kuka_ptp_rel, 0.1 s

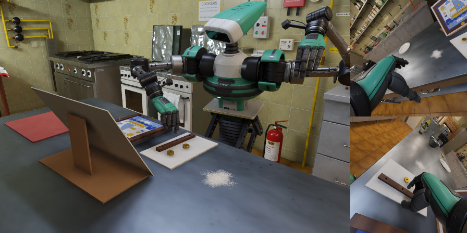R joints 98 47 -89 98 109 -56 -31, 517 -64 66, 0 5 -100, 24 97 4, 24, tips 15 19 124, 15 74 125, 7 43 74, -10 40 66, -21 40 59. L joints 102 99 -46 126 96 -88 29, 379 366 307, 16 0 -99, -99 0 -16, 96, tips 15 12 123, 21 -106 124, 4 -106 125, -13 -107 122, -28 -104 102. Torso joints 218. Base. Camera 1333 482 468, -79 -51 -34, -54 84 -1

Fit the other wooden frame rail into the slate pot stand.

R: PTP_REL {A1 -0.68, A2 -1.19, A3 -0.30, A4 -0.66, A5 -0.82, A6 0.84, A7 0.38}
